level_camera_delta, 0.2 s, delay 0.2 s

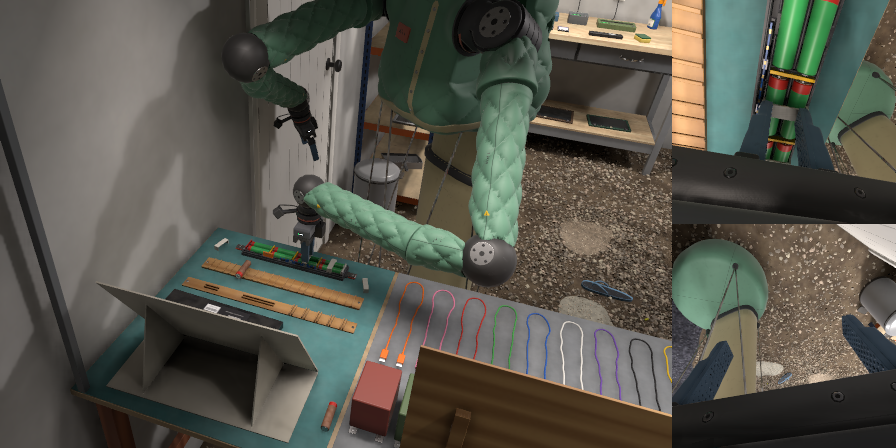R -41 918 1802, 24 96 15, -37 -5 93, 110. L -25 968 1250, 0 100 0, 32 0 95, 24. Base. Camera 1004, 3 57 82, 100 -6 0

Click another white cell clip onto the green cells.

R499500499 L500503500500500500500 B500500500
